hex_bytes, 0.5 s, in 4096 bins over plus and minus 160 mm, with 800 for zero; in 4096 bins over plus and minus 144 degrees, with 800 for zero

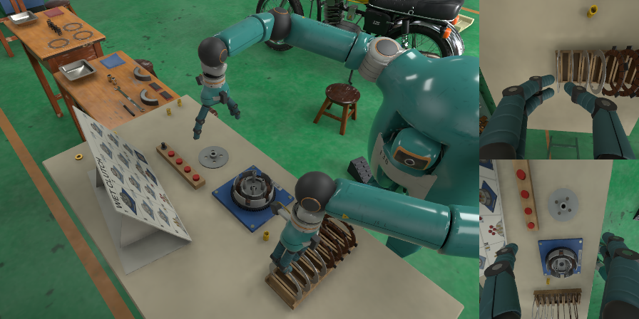R -61 645 764, 0 100 2, 75 -1 67, 126, tips 0 -75 146, 12 74 147, -12 74 147. L 123 690 349, -7 100 -4, 79 8 61, 14, tips 0 16 145, 12 -15 147, -12 -15 146. Base. Camera 848, 1 72 69, 100 -1 0

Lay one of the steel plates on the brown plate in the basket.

8008008008008008000008008008008008008008008008007B17D78587C57F67D4E2C800800800800800800800800800800800800
